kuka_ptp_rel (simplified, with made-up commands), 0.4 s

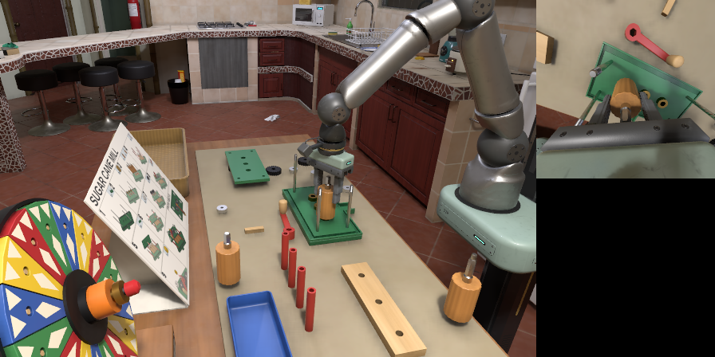R joints 4 23 1 111 -1 46 -33, 505 -28 107, 0 0 -100, 50 -87 0, 49. Torso joints 506. Base. Camera 848 803 592, -20 -87 -45, -98 22 1

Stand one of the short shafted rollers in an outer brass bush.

PTP_REL {A1 -0.01, A2 0.14, A3 0.00, A4 -0.05, A5 0.00, A6 -0.09, A7 0.01}
GRIP(64.4)
